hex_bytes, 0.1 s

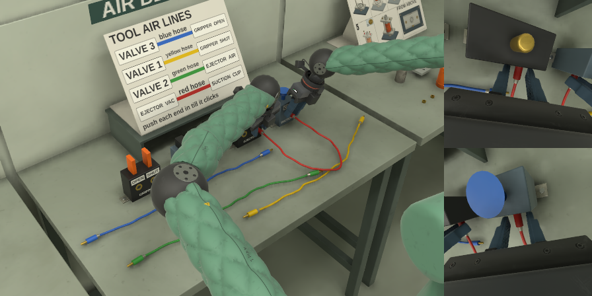R 222 983 1381, -37 92 10, 76 24 61, 30. L 111 984 1295, -1 92 38, 76 -24 60, 30. Base. Camera 1038, 0 63 77, 100 1 0

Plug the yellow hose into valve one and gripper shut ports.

7F77EE7AC800800800B9A7F381C797800800800B9C800800800
